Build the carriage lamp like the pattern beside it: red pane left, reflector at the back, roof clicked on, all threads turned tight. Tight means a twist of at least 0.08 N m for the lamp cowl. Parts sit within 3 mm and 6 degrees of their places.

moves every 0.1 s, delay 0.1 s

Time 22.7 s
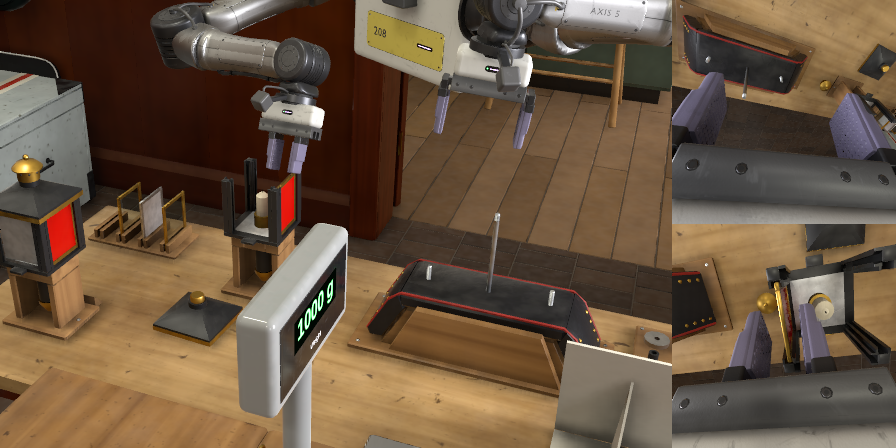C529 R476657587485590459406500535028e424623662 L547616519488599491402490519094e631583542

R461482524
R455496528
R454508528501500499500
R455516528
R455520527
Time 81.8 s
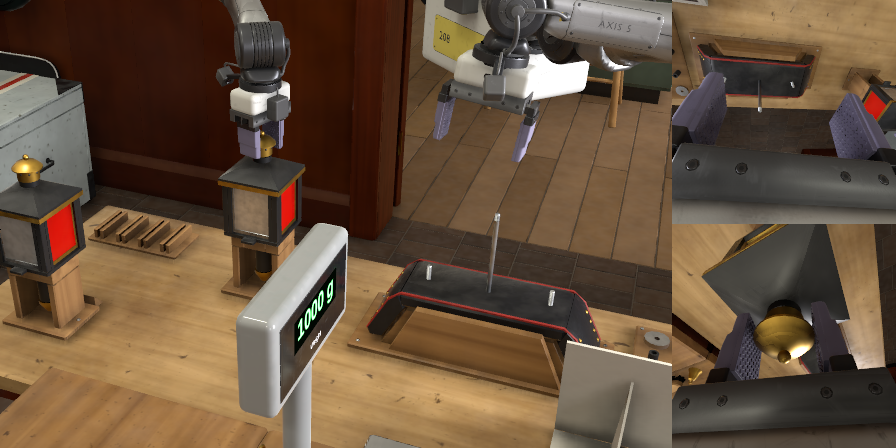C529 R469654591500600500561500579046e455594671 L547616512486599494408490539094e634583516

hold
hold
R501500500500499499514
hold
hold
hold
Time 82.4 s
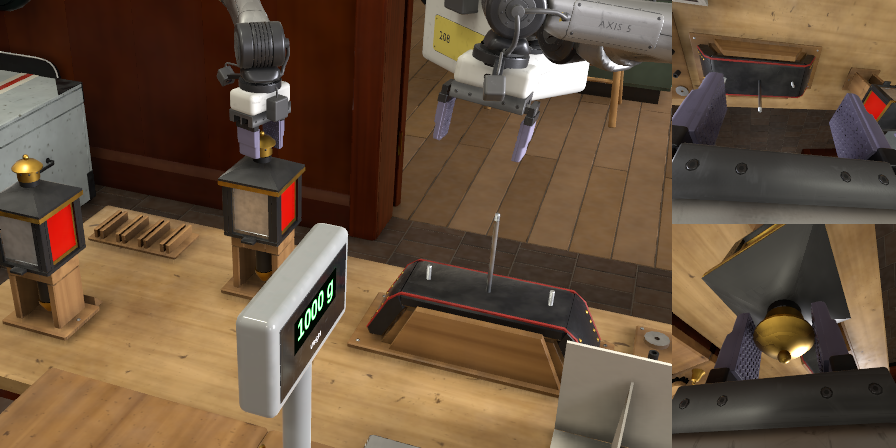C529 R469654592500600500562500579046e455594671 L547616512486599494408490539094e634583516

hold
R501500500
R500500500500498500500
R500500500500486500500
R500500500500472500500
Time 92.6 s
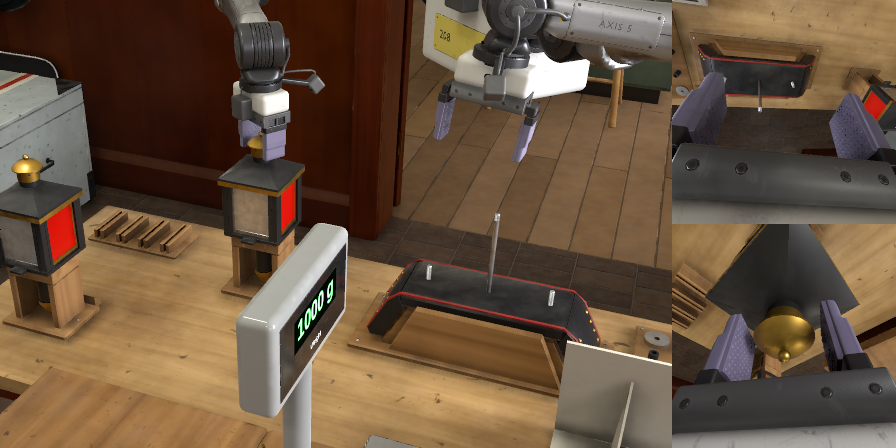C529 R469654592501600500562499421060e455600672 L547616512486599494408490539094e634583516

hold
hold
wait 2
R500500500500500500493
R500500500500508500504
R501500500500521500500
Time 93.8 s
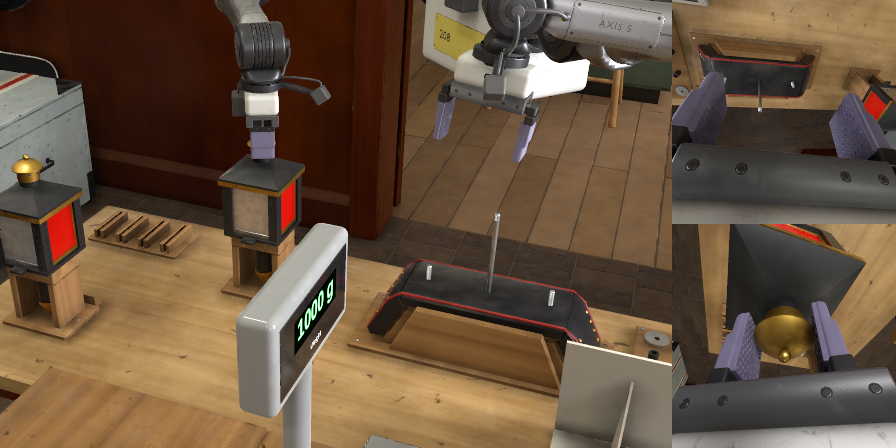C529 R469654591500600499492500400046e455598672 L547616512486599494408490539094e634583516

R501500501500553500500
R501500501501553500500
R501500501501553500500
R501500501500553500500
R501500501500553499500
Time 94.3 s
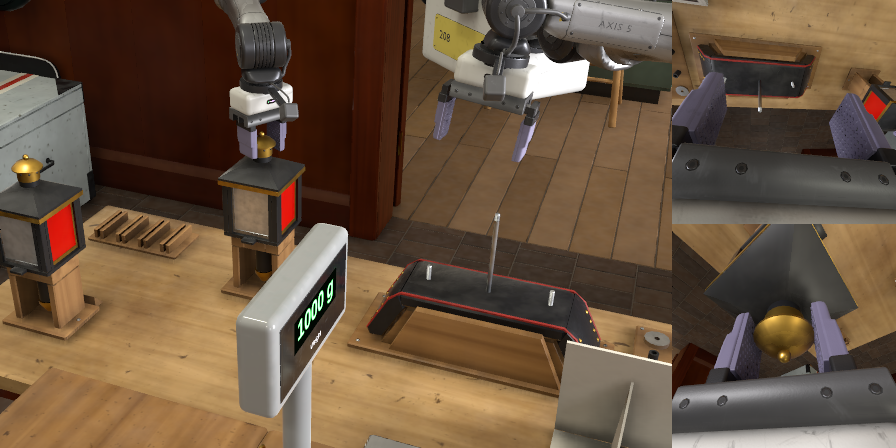C529 R469654591499600500413499450046e455598671 L547616512486599494408490539094e634583516

R501500501500553499500
R501500501500553500500e501494498
R501500501500552500500
R502500501500552499500
R502500501500553500500
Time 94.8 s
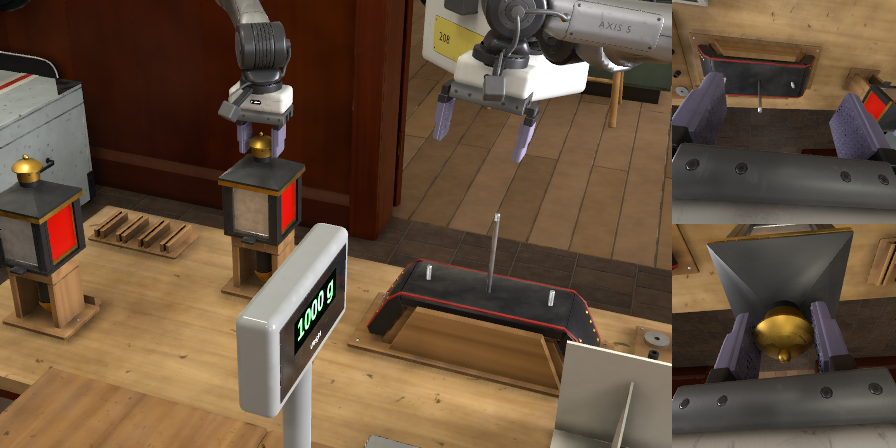C529 R469655592499600500410500543046e455597671 L547616512486599494408490539094e634583516

R502500500501553500500
R501500500500553499500
R501500501500553499500
R501500501500548500500
R502500500500541500500
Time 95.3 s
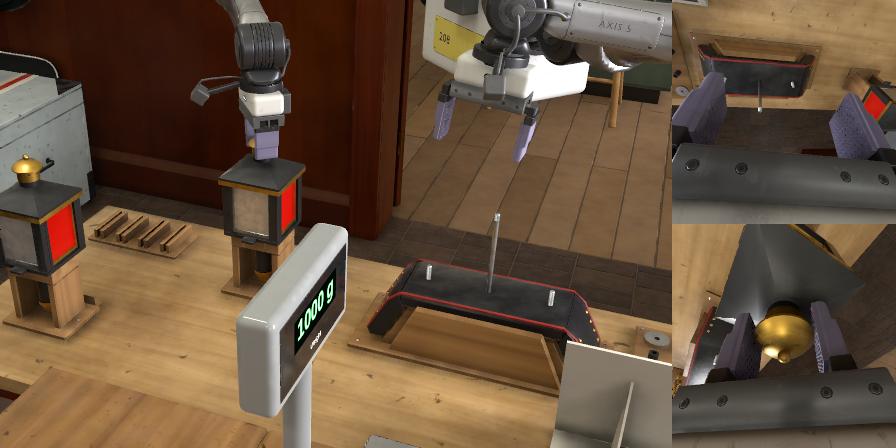C529 R469655592500600500483500599046e455596671 L547616512486599494408490539094e634583516

R502500500500533500500
R502500500500526500500
R500500500500519500500
hold
R499500501500505500500
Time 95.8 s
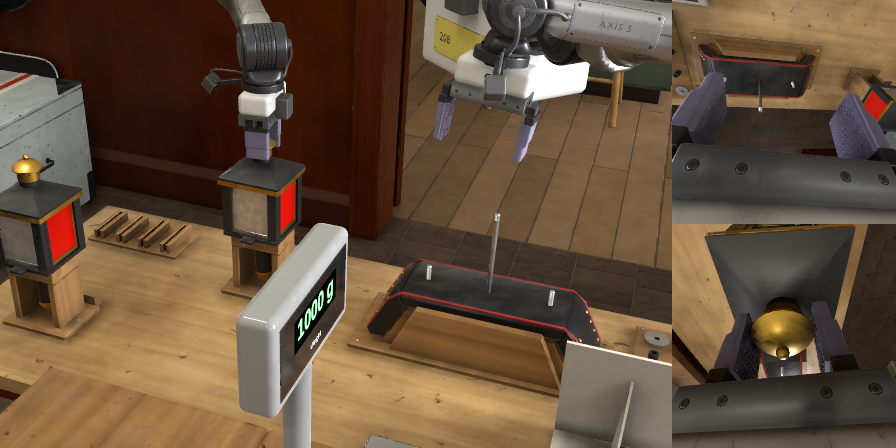C529 R469655591500600500528500596047e455596671 L547616512486599494408490539094e634583516

hold
hold
hold
R499500502501501500519
hold
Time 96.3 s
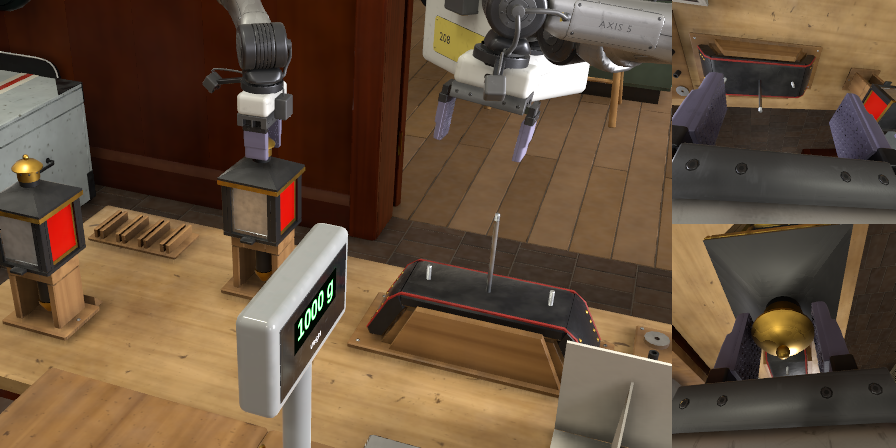C529 R469655591500600500529500596047e455596671 L547616512486599494408490539094e634583516

hold
hold
R500500500500501500500
hold
R500495500
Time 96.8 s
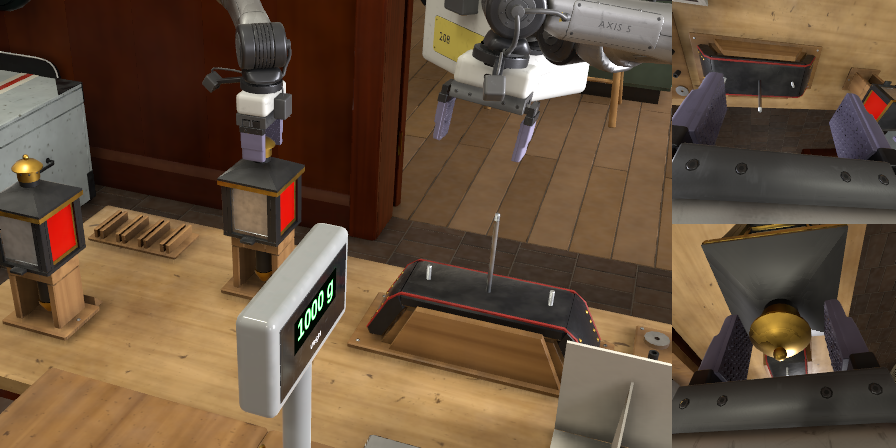C529 R469655592500600500531500595066e455596671 L547616512486599494408490539094e634583516

R500485500
R501474501499500501500
R502467503496500502500
R505466509492500504500
R510469516488500508500
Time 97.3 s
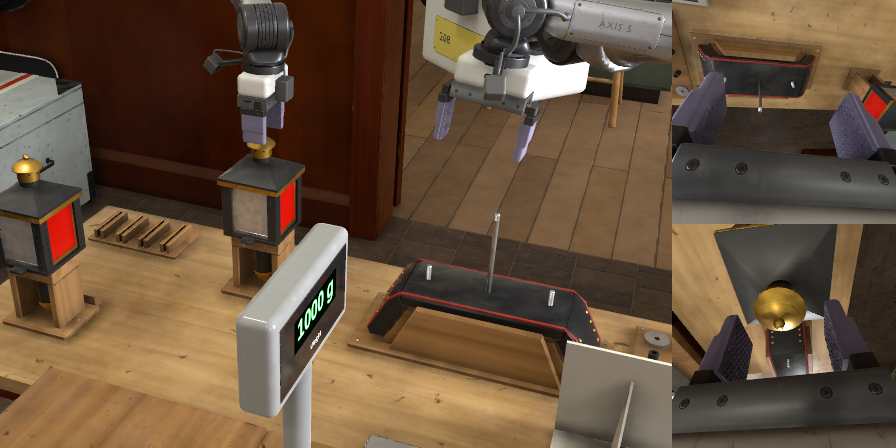C529 R470643593497600496531504595066e454588675 L547616512486599494408490539094e634583516

R513474521485500510500e494477533
R514478522484500510500
R513482521486500508500
R512487518491499505500
R508491513495499503500
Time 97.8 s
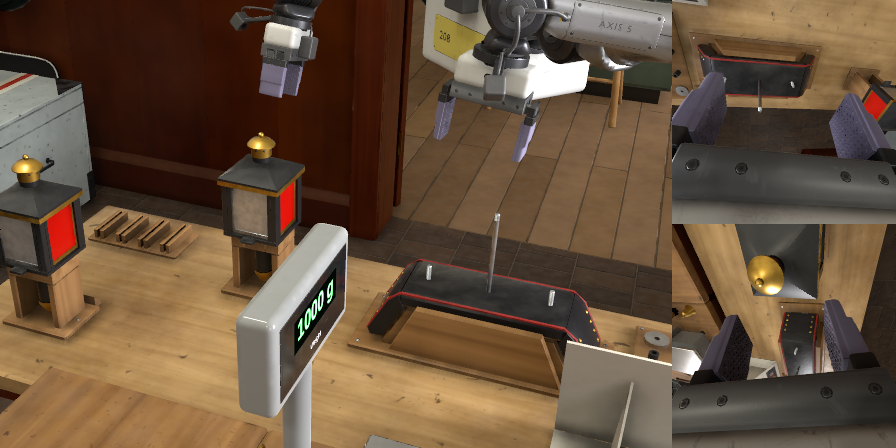C529 R477631603481594472528533590066e452580692 L547616512486599494408490539094e634583516

R504496506498500501500
hold
hold
hold
hold
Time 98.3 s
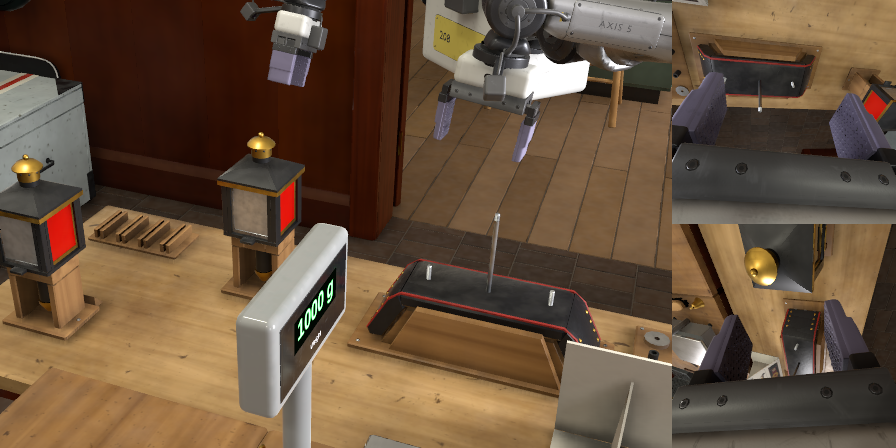C529 R478629606479593469527536589066e452579693 L547616512486599494408490539094e634583516

hold
hold
hold
hold
hold
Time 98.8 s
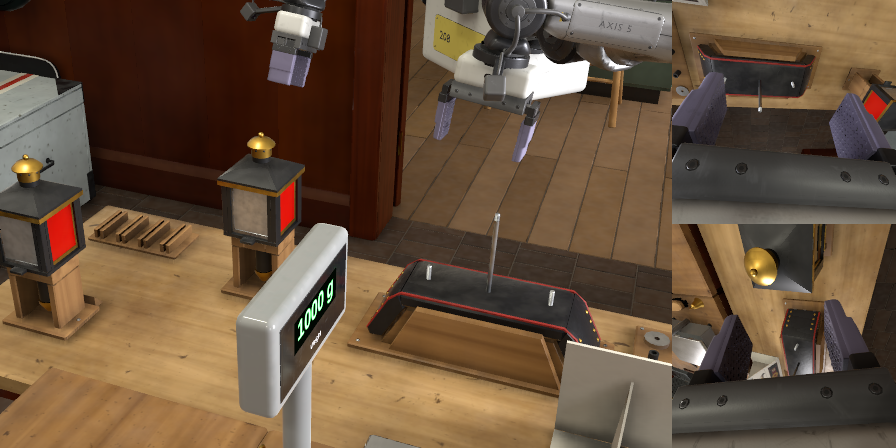C529 R478629606480593469527536589066e452579693 L547616512486599494408490539094e634583516

done
